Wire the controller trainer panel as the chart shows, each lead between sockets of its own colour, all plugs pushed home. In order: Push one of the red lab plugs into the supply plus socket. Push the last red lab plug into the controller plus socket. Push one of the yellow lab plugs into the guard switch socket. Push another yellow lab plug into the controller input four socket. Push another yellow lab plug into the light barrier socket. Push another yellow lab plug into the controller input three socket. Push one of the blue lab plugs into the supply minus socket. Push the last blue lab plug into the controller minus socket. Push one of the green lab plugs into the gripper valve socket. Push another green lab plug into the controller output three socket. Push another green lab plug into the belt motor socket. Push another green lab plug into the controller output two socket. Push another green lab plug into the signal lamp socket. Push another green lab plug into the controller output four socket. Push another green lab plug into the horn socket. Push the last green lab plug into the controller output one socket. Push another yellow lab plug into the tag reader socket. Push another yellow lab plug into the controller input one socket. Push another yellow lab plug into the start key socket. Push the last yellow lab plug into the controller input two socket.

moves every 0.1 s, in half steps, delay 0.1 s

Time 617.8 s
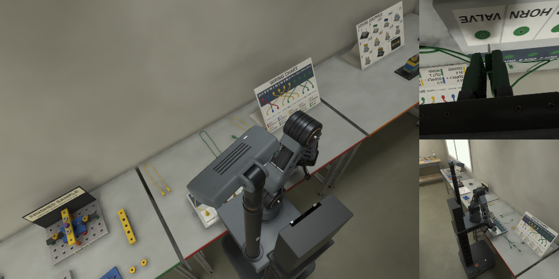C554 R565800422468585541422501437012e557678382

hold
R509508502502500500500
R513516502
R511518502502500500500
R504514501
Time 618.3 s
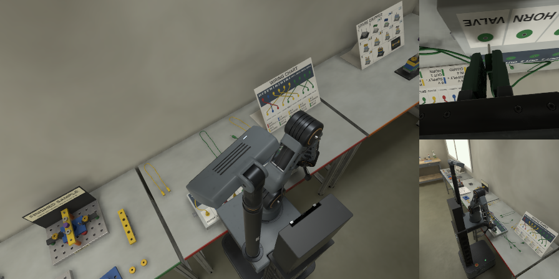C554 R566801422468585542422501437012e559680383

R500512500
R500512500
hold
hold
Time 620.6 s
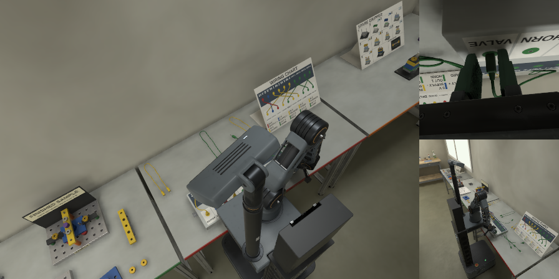C554 R567807422468584543422502437024e564684386

R504492497500500500508
R510468498500502500500
R514440497501504504500
R509414494498508509500
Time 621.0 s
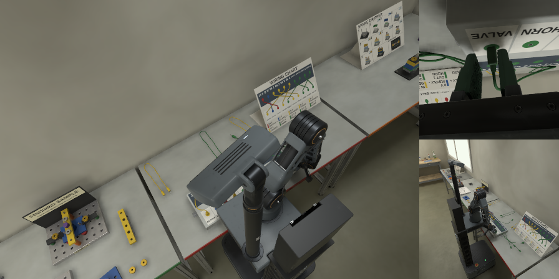C554 R568802422468584544422502438024e563682384

R503402495491514514500
R491410504483522518500
R480424514478526521500
R468436525476530523500
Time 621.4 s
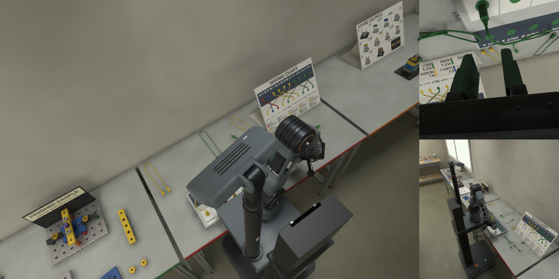C554 R567784422464584541415489448032e549673373

R461444530473534526500
R454450534471536528500
R450456537471538528500
R448462537469540529500
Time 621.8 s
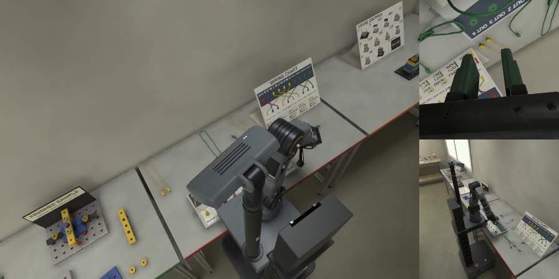C554 R559772428458584534410465474032e539670369

R446468538469542529500
R447472541469542529500
R445480542469542529500
R446488544470542531500
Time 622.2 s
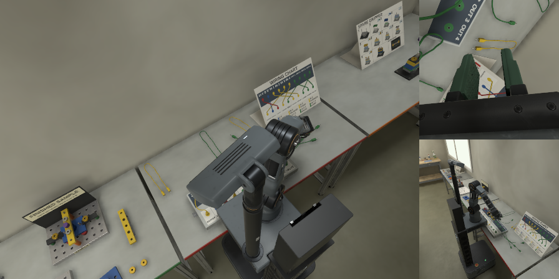C554 R548766436450582529417445511032e536670369

R446492544470542531500
R446496546470544533500
R446500546470544533500
R446504546470542531500
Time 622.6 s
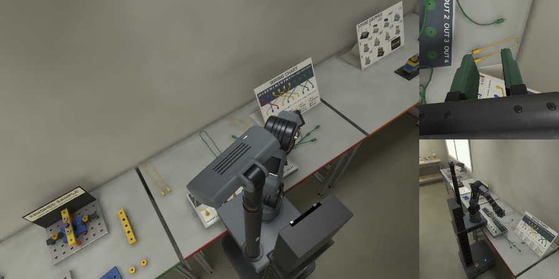C554 R536764445441576528439436547032e536671374

R446508548470542531500
R446510548470542531500
R446516548470542533528
R446520548470542533500
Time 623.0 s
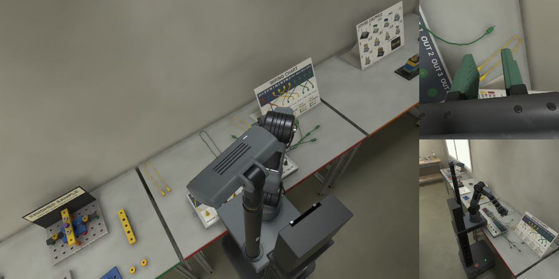C554 R525765455433568530472439574032e537673382

R447526550470542531500
R447532550470542531500
R447540550470542533500
R447550552470542533500
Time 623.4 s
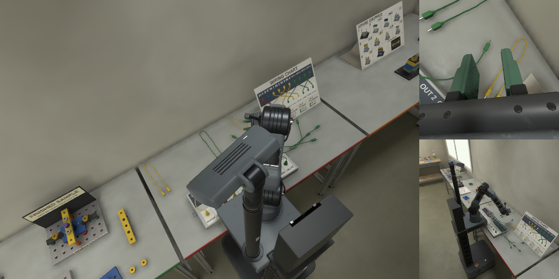C554 R513771465428560536508456589032e536677392

R449560549470542531500
R452570546469542529500
R457582541471540526500
R464596534472538522500
